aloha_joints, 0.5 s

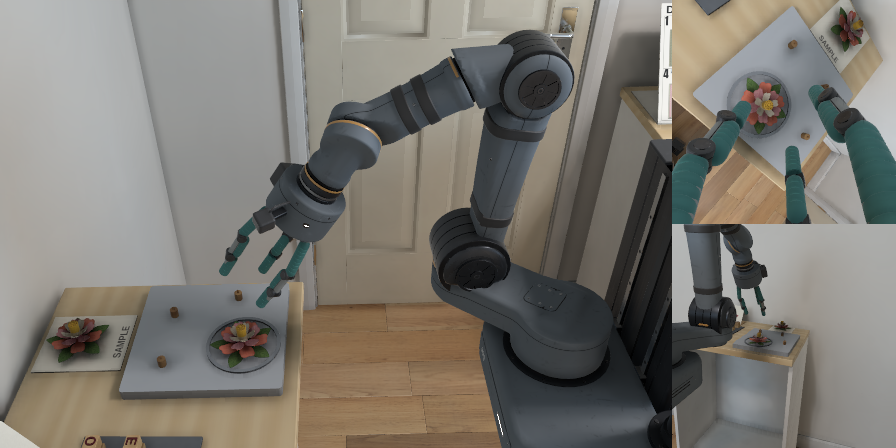R joints 39 -41 -17 135 -15 35 85, 514 -99 175, 54 -3 -84, 84 5 54, 70. Torso joints 688. Base. Camera 375 697 871, 1 -80 -60, -100 1 -2
[0.679, -0.720, -0.298, 2.350, -0.256, 0.607, 1.487, 0.55, 0.688, 0.000, 0.000, 0.000]

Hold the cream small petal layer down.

done
